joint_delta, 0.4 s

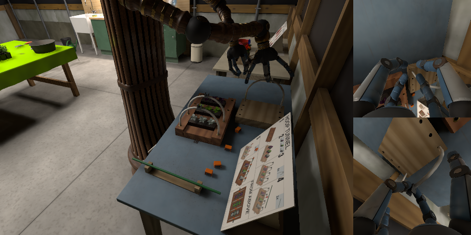R joints -17 66 -84 67 47 -78 -25, 644 350 1016, 32 10 -94, -35 94 -2, 9, tips 0 -16 178, 122 0 175, 1 13 178, -119 0 176. L joints 100 71 -129 138 25 -70 -63, 450 402 987, 40 9 -91, 41 87 26, 39, tips 0 29 179, 29 0 179, 0 -29 179, -29 0 179. Torso joints 531. Base. Camera 1027 -750 1510, -59 55 -58, 70 71 -4

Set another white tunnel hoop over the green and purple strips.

R555532509631523414537491t500522486i494500502m500468476r503500501 L500499500500499499500499t500500500i500500500m500500500r499500500 B500500500
